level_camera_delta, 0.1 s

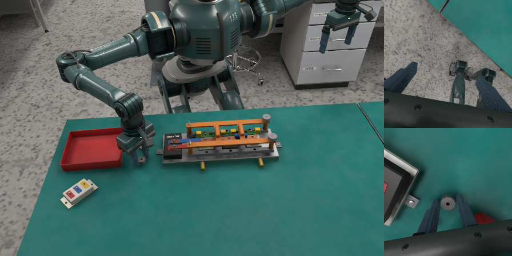R -193 761 712, 1 100 0, -65 1 -76, 33. L 479 583 1060, -1 100 0, -88 -1 -47, 110. Base. Camera 780, -3 67 74, 100 4 0

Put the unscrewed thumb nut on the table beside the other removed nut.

R500500500500500500505 L500500500
